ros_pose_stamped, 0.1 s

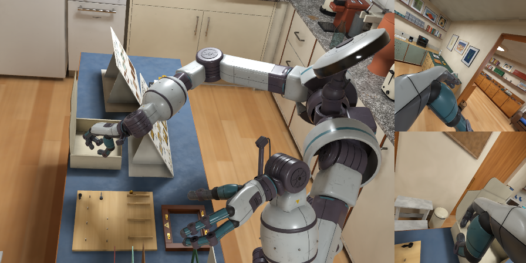R 848 -72 157, 22 -3 -97, 89 -41 22, 7, tips 24 38 133, 26 77 135, 8 54 93. L 470 636 609, 90 3 -44, -2 -99 -11, 119, tips 21 14 152, 30 -130 154, 6 -130 154. Base. Camera 520 1418 1396, -3 -81 -58, -99 -7 15
right_pose: {position: {x: 0.8476, y: -0.0717, z: 0.1570}, orientation: {x: 0.834, y: 0.540, z: 0.084, w: 0.075}}
right_gripper: {position: 0.0070}
right_thumb: {thumb_x: 0.0241, thumb_y: 0.0385, thumb_z: 0.1329}
right_index: {index_x: 0.0264, index_y: 0.0774, index_z: 0.1350}
right_middle: {middle_x: 0.0081, middle_y: 0.0542, middle_z: 0.0927}
left_pose: {position: {x: 0.4698, y: 0.6357, z: 0.6092}, orientation: {x: -0.848, y: 0.037, z: -0.528, w: 0.043}}
left_gripper: {position: 0.1190}
left_thumb: {thumb_x: 0.0214, thumb_y: 0.0135, thumb_z: 0.1519}
left_index: {index_x: 0.0299, index_y: -0.1296, index_z: 0.1536}
left_middle: {middle_x: 0.0057, middle_y: -0.1301, middle_z: 0.1545}
base: {forward: 0.0000, left: 0.0000, turn_left: 0.000}

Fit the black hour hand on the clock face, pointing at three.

right_pose: {position: {x: 0.8583, y: -0.0272, z: 0.1247}, orientation: {x: 0.846, y: 0.527, z: 0.057, w: 0.056}}
right_gripper: {position: 0.0064}
right_thumb: {thumb_x: 0.0240, thumb_y: 0.0386, thumb_z: 0.1330}
right_index: {index_x: 0.0262, index_y: 0.0774, index_z: 0.1346}
right_middle: {middle_x: 0.0080, middle_y: 0.0542, middle_z: 0.0928}
left_pose: {position: {x: 0.4697, y: 0.6357, z: 0.6095}, orientation: {x: -0.847, y: 0.038, z: -0.528, w: 0.043}}
